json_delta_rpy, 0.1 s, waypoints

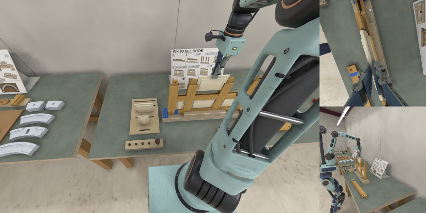R 459 -174 349, 0 0 -100, 100 0 0, 6. Base. Camera -6 129 728, 61 -5 -79, -8 -100 0

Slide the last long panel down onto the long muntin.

{"arm": {"position": {"x": 0.5, "y": 0.9, "z": -31.8}, "rotation": {"roll": 0.5, "pitch": -0.1, "yaw": 0.0}, "grip": 0.00}, "base": {"forward": 0.2, "left": 0.4, "turn_left": 0.0}}
